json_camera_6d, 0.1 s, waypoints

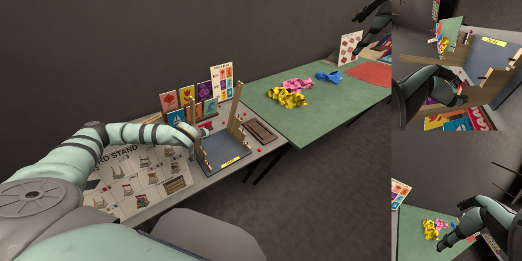R 403 -240 325, 16 21 96, 25 -95 17, 81, tips 13 -10 103, 18 89 104, 3 90 105. L 18 36 616, -20 27 94, -87 40 -30, 28, tips 13 -19 105, 20 -60 106, 5 -59 105. Base. Head 17 46. Camera 660, -1 -66 -75
{"right": {"position": [0.403, -0.240, 0.325], "rotation": [-0.954, -0.214, 0.208, 0.251, -0.953, 0.170], "gripper": 0.081, "thumb": [0.013, -0.010, 0.103], "index": [0.018, 0.089, 0.104], "middle": [0.003, 0.090, 0.105]}, "left": {"position": [0.018, 0.036, 0.616], "rotation": [0.454, 0.878, -0.151, -0.868, 0.397, -0.298], "gripper": 0.028, "thumb": [0.013, -0.019, 0.105], "index": [0.020, -0.060, 0.106], "middle": [0.005, -0.059, 0.105]}, "base": [0.000, 0.000, 0.000], "head": [0.300, 0.808]}

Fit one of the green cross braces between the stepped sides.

{"right": {"position": [0.403, -0.240, 0.325], "rotation": [-0.954, -0.214, 0.208, 0.251, -0.953, 0.170], "gripper": 0.081, "thumb": [0.013, -0.010, 0.103], "index": [0.018, 0.089, 0.104], "middle": [0.003, 0.090, 0.105]}, "left": {"position": [0.023, 0.015, 0.563], "rotation": [0.513, 0.842, -0.167, -0.824, 0.428, -0.372], "gripper": 0.028, "thumb": [0.012, -0.019, 0.105], "index": [0.020, -0.060, 0.106], "middle": [0.005, -0.059, 0.105]}, "base": [0.000, 0.001, 0.000], "head": [0.298, 0.806]}
